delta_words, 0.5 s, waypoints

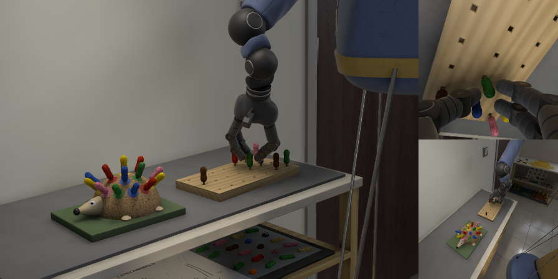R 93 483 1736, -8 93 37, -90 -23 37, 18, tips 0 -21 177, 15 19 178, -15 19 178. Base. Camera 1357, -1 25 97, 100 3 0

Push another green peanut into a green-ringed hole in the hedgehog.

R up 1 tipaway 0 close 12t500507500i500490498m500500500 B500500500
